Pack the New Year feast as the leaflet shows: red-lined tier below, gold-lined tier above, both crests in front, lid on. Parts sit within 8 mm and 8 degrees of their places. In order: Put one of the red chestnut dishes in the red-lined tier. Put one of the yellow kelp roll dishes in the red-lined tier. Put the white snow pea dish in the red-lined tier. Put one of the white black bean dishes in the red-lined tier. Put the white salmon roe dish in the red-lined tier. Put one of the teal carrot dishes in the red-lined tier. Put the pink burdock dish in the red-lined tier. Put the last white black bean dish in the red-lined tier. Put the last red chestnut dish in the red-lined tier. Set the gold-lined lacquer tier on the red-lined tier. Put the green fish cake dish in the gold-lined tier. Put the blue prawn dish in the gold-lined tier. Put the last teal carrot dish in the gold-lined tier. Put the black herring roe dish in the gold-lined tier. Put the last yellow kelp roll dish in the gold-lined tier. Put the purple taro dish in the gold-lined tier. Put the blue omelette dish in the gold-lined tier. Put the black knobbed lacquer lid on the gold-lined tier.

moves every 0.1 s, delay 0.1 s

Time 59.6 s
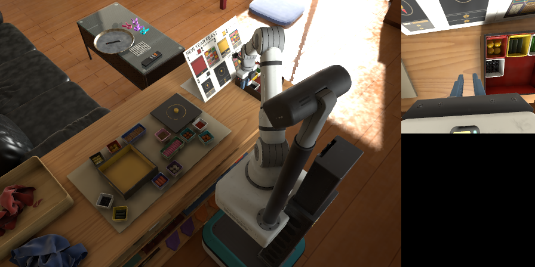C554 R556806547501600500570499572021e563681483

R457498459
R457499460
R458499460
R458499460
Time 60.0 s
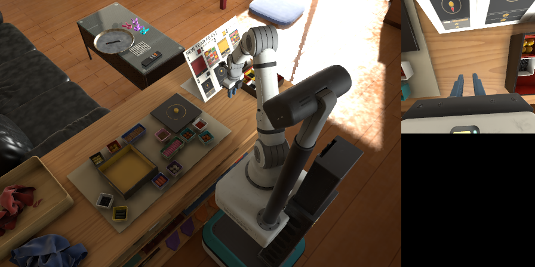C554 R538806530500600501569499572021e554674475

R457499459
R457500459499499500500
R457501460
R458502460
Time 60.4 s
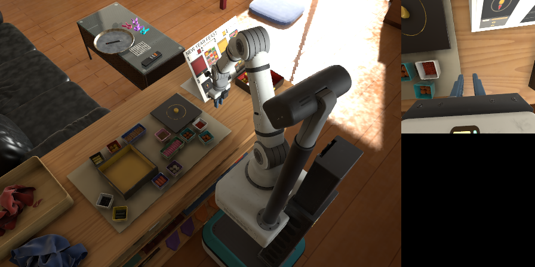C554 R521806513501600500569499573021e544670466

R459505461
R462509464
R469512472
R480513482
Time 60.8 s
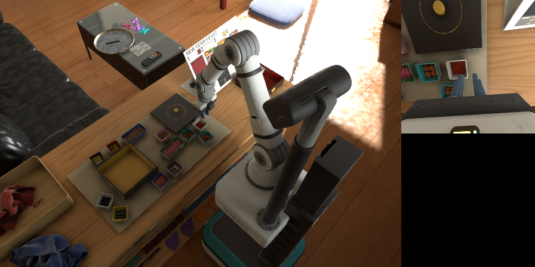C554 R503809496501600500569499573021e532670459

R490511490
R496508496
R499504499
hold
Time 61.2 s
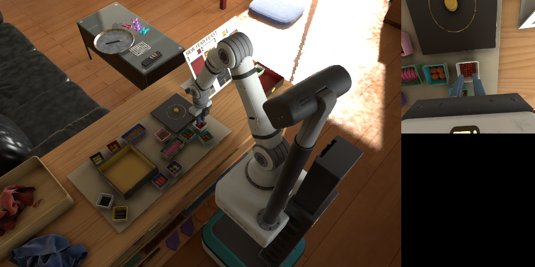C554 R501813494501600500569500573021e529672460

hold
R500500500
hold
R500501500
R500503501500499501500
R500505501
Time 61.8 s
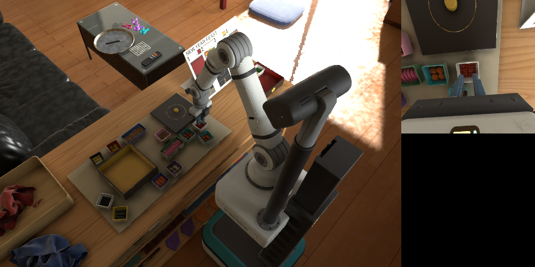C554 R501813494500600500568500573021e529672460

R500505501
R500505500
R500505500
R500505500
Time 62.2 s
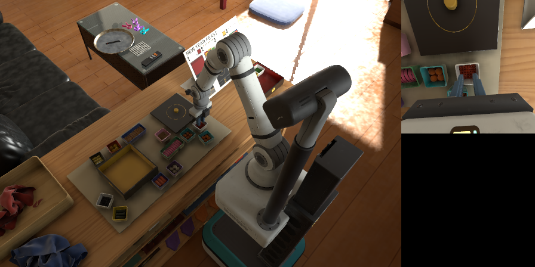C554 R501815494500600500568500573021e528673461

R500505500
R500505500
R500505500
R500504500500500500517
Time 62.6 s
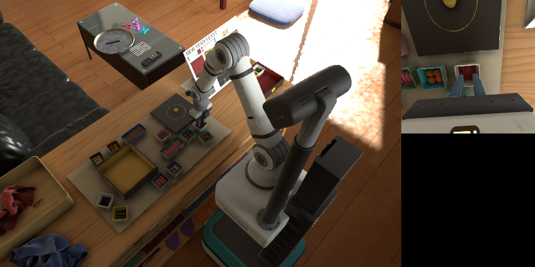C554 R501817494500600500568500573021e527674462

R500503500
hold
hold
hold
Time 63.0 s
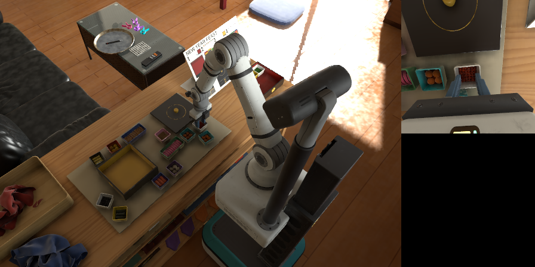C554 R501818494500600500568500573034e526675463

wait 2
R500493500
R501485501
R508474506501500500500
R516467514
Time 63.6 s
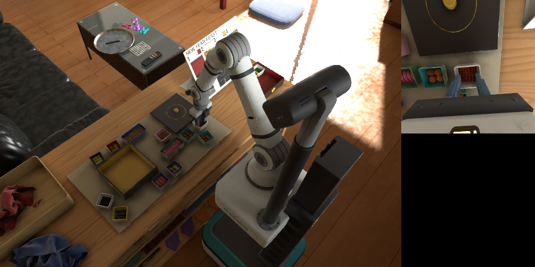C554 R502813495500600500568500573034e530672460

R527469525
R536477534
R541486538
R542491540500501499500
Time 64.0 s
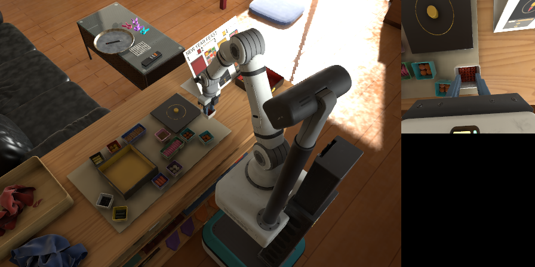C554 R515803508499600500568500573034e541667461

R542495539
R542497540
R543499541500501500500
R543500540
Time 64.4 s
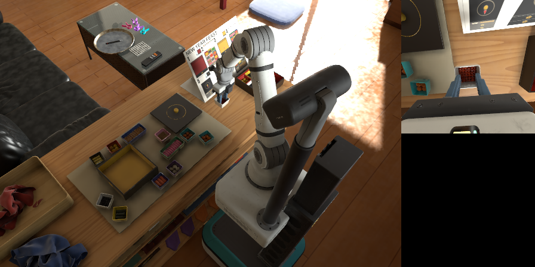C554 R532801524500600500569500572034e550670468

R542500540
R542500540
R543499540
R543500540500501499500
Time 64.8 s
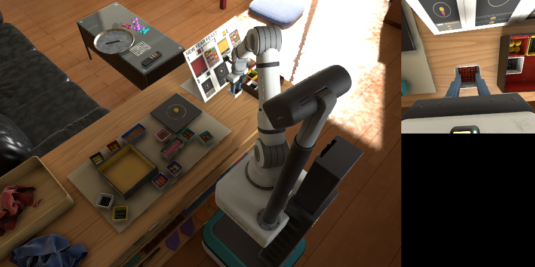C554 R548801539499600500569501572034e557674475

R542500540
R542500540
R542500540
R542501539501501500500
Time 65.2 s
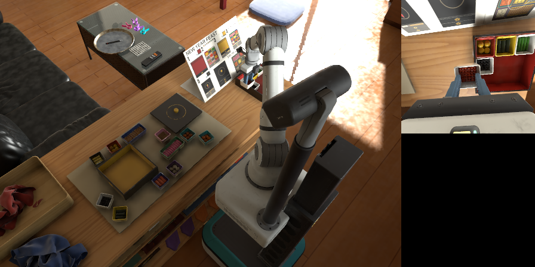C554 R565801555500600499570501572034e566681484

R539503537
R535505533
R526507524
R517507515
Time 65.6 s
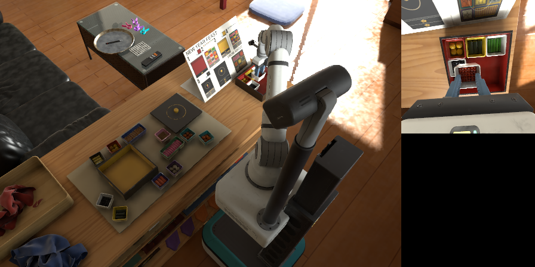C554 R581803570499600500570501571034e574691492

R508506508
R503504504
hold
hold
